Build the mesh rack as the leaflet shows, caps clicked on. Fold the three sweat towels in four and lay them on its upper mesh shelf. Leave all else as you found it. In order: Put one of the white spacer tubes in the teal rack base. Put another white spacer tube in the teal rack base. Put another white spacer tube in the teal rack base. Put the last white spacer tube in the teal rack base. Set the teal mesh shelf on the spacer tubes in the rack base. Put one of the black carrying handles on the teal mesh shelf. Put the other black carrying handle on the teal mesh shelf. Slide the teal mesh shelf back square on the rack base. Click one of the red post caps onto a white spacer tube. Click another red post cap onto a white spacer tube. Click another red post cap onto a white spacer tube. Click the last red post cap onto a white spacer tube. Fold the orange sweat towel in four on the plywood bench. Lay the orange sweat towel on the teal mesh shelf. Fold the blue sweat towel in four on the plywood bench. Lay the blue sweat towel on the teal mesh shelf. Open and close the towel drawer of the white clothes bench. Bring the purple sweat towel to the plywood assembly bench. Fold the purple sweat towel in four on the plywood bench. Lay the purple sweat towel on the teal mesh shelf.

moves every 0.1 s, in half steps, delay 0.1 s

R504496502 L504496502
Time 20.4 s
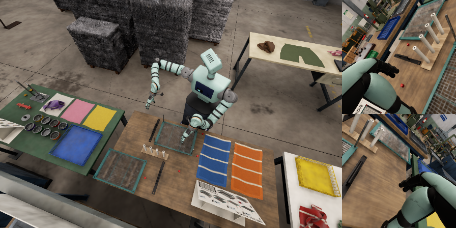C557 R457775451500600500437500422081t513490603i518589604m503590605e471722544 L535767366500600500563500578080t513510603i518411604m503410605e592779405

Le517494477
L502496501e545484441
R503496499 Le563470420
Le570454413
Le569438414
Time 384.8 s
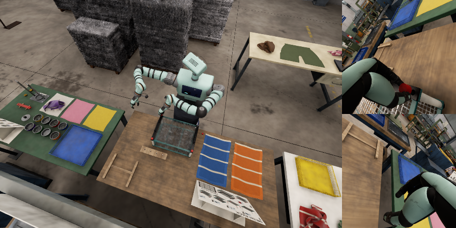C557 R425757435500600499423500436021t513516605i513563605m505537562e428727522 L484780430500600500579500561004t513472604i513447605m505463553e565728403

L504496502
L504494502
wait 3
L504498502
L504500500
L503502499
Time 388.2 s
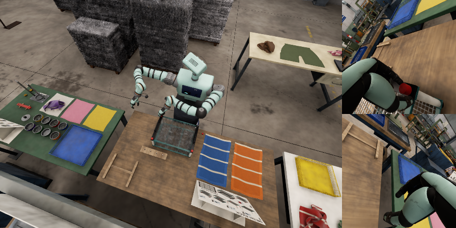C557 R425757435500600499423500436021t513516605i513563605m505537562e428727522 L484784429500600500579500561015t513480604i513441605m506464561e565730403

L504488502
L502484501
L504480502
L506478502
L508482506
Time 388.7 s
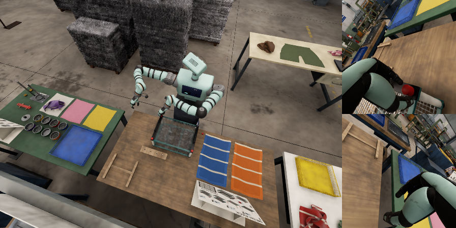C557 R425757435500600499423500436021t513516605i513563605m505537562e428727522 L484782429500600500579500561015t513480604i513441605m506464562e566728403

L515490511
L519494512e503504497
L518498510
L514500508
L510500507
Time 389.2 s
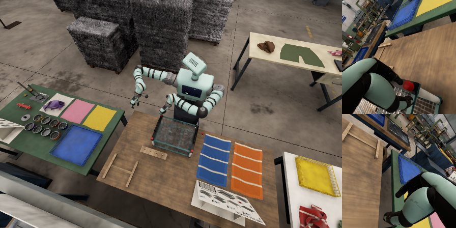C557 R425757435500600499423500436021t513516605i513563605m505537562e428727522 L487780431500600500579500561015t513480604i513441605m506464562e567727402

L507500505
hold
hold
hold
L504498502
L502502501
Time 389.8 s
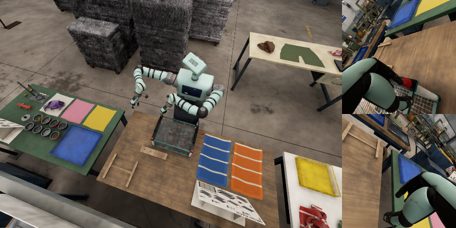C557 R425757435500600499423500436021t513516605i513563605m505537562e428727522 L488780432500600500579500561015t513480604i513441605m506464562e567727402

L502506501
L502508501
L502510501i500498501
L502512501i499498501
hold
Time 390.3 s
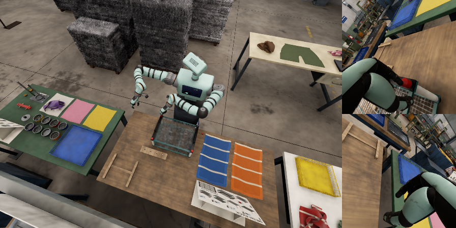C557 R425757435500600499423499436021t513516605i513563605m505537562e428727522 L488781432499600499579501561014t513480604i513443604m506464562e567728402

Li499496502
Li500495502
Li500494502
L504510502i500493501
Li499492501
hold
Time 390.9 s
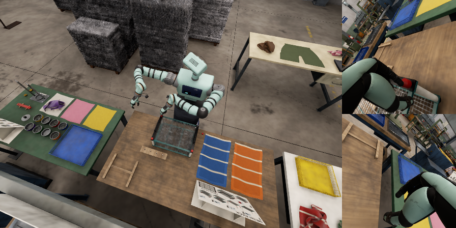C557 R425757435500600499423499436021t513516605i513563605m505537562e428727522 L488781432499600499579501561014t513481604i513443605m506464562e567728402

L500512500i499492502
L499512497
L499512497i500491502
Li500490501
hold
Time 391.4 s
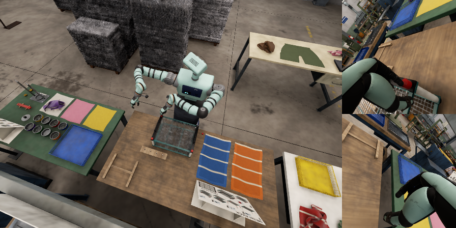C557 R425757435500600499423499436021t513516605i513563605m505537562e428727522 L487781432499600499579502561014t513481604i513444605m506464562e567728402

Li499488501
hold
Li499487502
Li499486502
L502508501
L500504500i499485502
L497498497
L493492495
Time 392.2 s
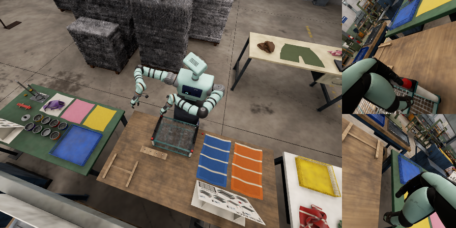C557 R425757435500600499423499436021t513516605i513563605m505537562e428727522 L488781432499600500579501561016t513481604i513441606m506464562e567728402

L490490493i500500499
L488494493i501509499
L492504494i501510499
L497512497
L500516500
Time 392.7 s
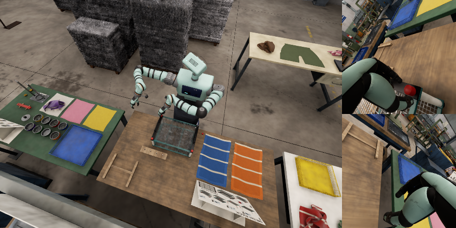C557 R425757435500600499423499436021t513516605i513563605m505537562e428727522 L484781429500600500579500561018t513481604i513437606m506464562e566729403

L500514500
L502510501
L504504502
L504500502
hold
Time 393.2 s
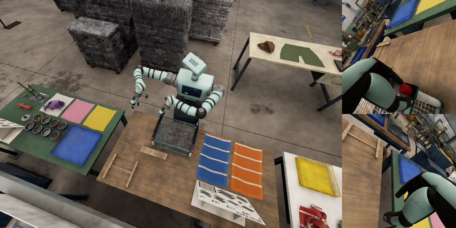C557 R425757435500600499423500436021t513516605i513563605m505537562e428727522 L484784429500600500579500561016t513481604i513440606m506464562e565731403

hold
Lt500499500i500504500
Lt500496500i500506500
Li500506500
Lt500496500i500506500
Lt500496500i500506500
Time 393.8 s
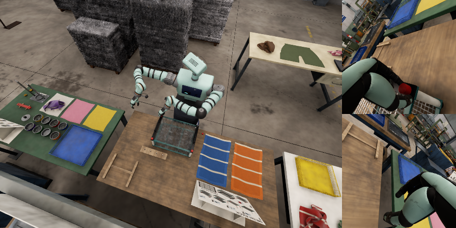C557 R425757435500600499423500436021t513516605i513563605m505537562e428727522 L484785429500600500579500561011t513478604i513445606m506464562e565731403

Lt500496500i500501499
Lt500496500
Lt500496500i500500499
Lt500496500
Lt500498499i501505499
Lt500495498i501509498m500500498
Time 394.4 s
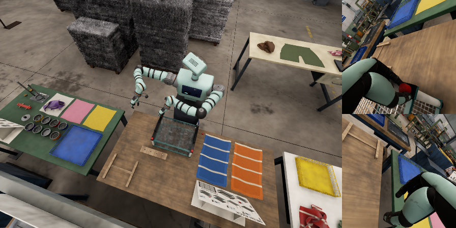C557 R425757435500600499423500436021t513516605i513563605m505537562e428727522 L484785429500600500579500561005t513473604i513446605m506464562e565731403

Lm500500497
Lt500494498
Lm500500497
Lt500493498
Li501508498m500500497
hold
Lm500500497
hold
L504494502
L504492502m500499498
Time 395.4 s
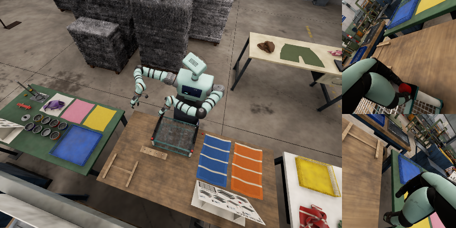C557 R425757435500600499423500436021t513516605i513563605m505537562e428727522 L484785429500600500579500561005t513472604i513447605m506463555e565731403

L504492502
L504492502
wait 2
Lt500495499i501507498
L504496502t500498500i500502500
Lt500501500i500499500
L504498502t500501500i500499500
Lt500502500i500498500
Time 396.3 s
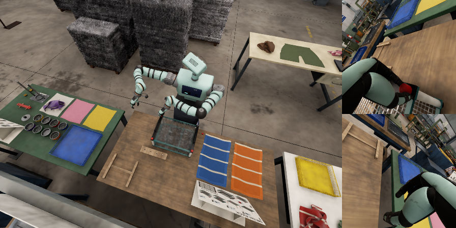C557 R425757435500600499423500436021t513516605i513563605m505537562e428727522 L484784429500600500579500561007t513473604i512445606m506462553e565731403

Lt500503500i500498500
Lt500506500i500495500m500500501
Lt500506500m500501505
Lt500505500m500500505
Lm500500505
L502492501i500500499m499500505
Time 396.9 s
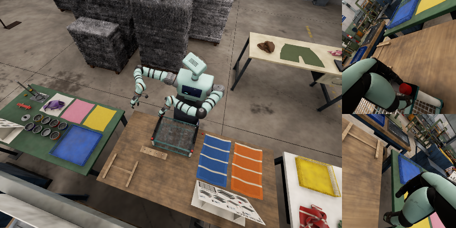C557 R425757435500600499423500436021t513516605i513563605m505537562e428727522 L484784429500600500579500561016t512480604i512440606m506463557e565731403

L502480501
L506464501
L523448492
L538440482m500500501
L556446470
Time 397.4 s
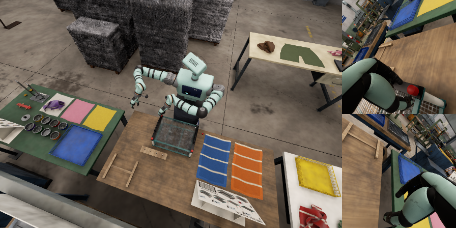C557 R425757435500600499423500436021t513516605i513563605m505537562e428727522 L485777428500600500579500561017t512481604i513440605m505463562e567727402

L572458464
L579470462
L581478463501502498500
L583486464
L584492466501504498500
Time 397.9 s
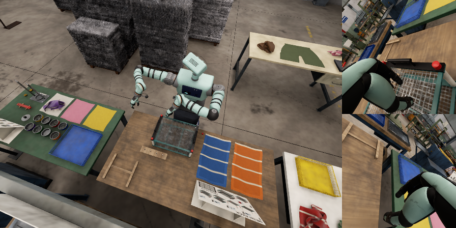C557 R425757435500600499423500436021t513516605i513563605m505537562e428727522 L504767418499600500580501561017t512481604i513439605m505463562e587720393

L586496467e594514479
L589498466500504500500
L589498466
L586498467501504498500
L586496467
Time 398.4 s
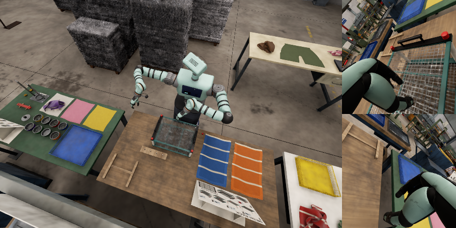C557 R425757435500600499423500436021t513516605i513563605m505537562e428728522 L527766408499600500582501558017t512481604i513439605m505463562e614722388

L586496467501504498500
L586496467
L586498467498504499500
L586498467
L586496467501504498500
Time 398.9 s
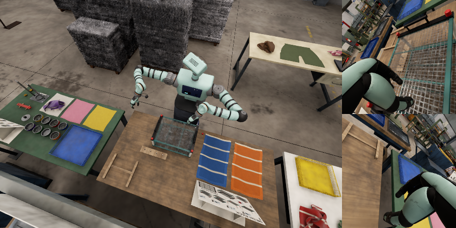C557 R425757435500600499423500436021t513516605i513563605m505537562e428728522 L551766399499600500584501554017t512481604i513439605m505463562e644724395

L586496467501504498500
L584498466500504500500
L583508468
L579520473
L572540479501502498500
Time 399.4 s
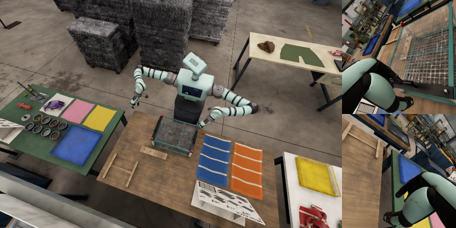C557 R425757435500600499423500436021t513516605i513563605m505537562e428728522 L574767389499600500586501552017t512481604i513439605m505463562e668721413

L563558486
L555568493
L547572503
L528574521
L510574537
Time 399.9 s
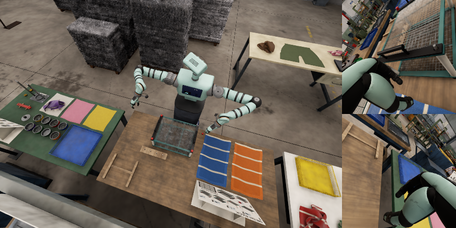C557 R425757435500600499423500436021t513516605i513563605m505537562e428727522 L591783386500600500586500551017t512481604i513439605m505463562e676720425

L501574544
L498576545
L495578541
L494576534
L493566525
